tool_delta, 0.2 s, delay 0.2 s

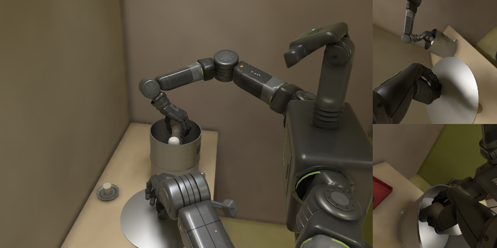R -10 645 958, 0 100 1, 100 0 -3, 35, tips 16 23 124, 21 72 125, 4 73 125, -12 67 122, -27 70 109. L -34 547 473, -33 94 9, -2 9 -100, 18, tips 14 -32 124, 21 -64 126, 4 -66 125, -12 -60 122, -28 -63 110. Base. Camera 854, 2 54 84, 100 -4 0

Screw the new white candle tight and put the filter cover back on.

R498503500500499595484t504541482i499477493m501485495r500500500l500500500 L500499499500500500485t502490498i499509497m500503499r500500500l500500500 B500500500
